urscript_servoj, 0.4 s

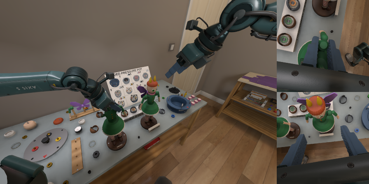R joints 124 35 -96 97 -69 65 15, 495 -43 1153, 38 44 -81, 76 -65 0, 65. L joints 124 70 -116 131 -87 55 16, 410 188 990, 38 -39 -84, -72 -70 -1, 17. Torso joints 338. Base. Camera 116 20 1287, 82 19 -54, 22 -97 0
servoj([2.1684, 0.6103, -1.6766, 1.7010, -1.2081, 1.1427, 0.2602]) # right
rq_move(104) # right
servoj([2.1558, 1.2205, -2.0182, 2.2931, -1.5116, 0.9672, 0.2763]) # left
rq_move(214) # left
set_torso([0.338])
set_base([0.000, 0.000, 0.0000])

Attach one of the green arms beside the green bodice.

rq_move(186) # left
set_base([0.000, 0.000, 0.0004])
